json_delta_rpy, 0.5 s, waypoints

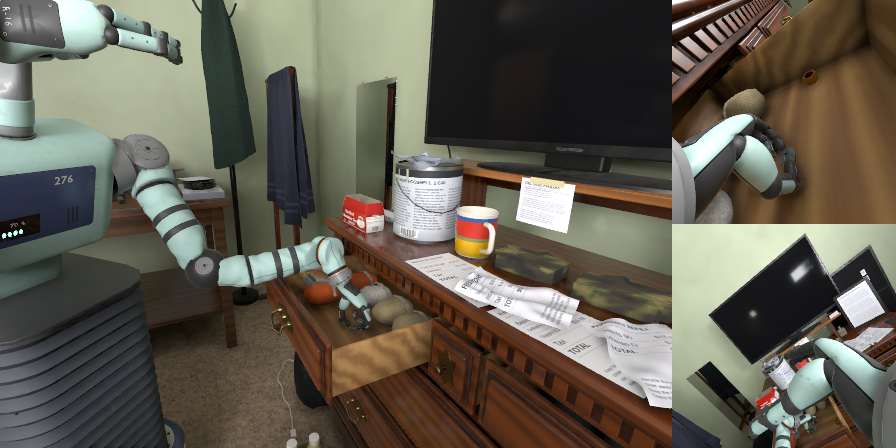R 505 -78 562, -32 94 -10, 95 32 2, 81, tips 13 -10 103, 18 89 104, 3 90 105. L 639 325 -3, -3 -11 -99, -99 17 1, 9, tips 14 -23 90, 15 -54 91, 5 -36 60. Camera 848 -377 486, -33 90 -29, 94 34 -1

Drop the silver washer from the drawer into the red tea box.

{"right": {"position": {"x": 0.9, "y": 0.5, "z": -0.2}}, "left": {"position": {"x": 0.0, "y": -0.4, "z": 8.8}, "rotation": {"roll": 0.0, "pitch": 0.1, "yaw": -0.1}, "grip": 0.00, "thumb": {"thumb_x": 0.0, "thumb_y": -6.9, "thumb_z": -1.9}, "index": {"index_x": 1.1, "index_y": 8.1, "index_z": -2.9}, "middle": {"middle_x": 0.0, "middle_y": 0.0, "middle_z": -4.0}}}
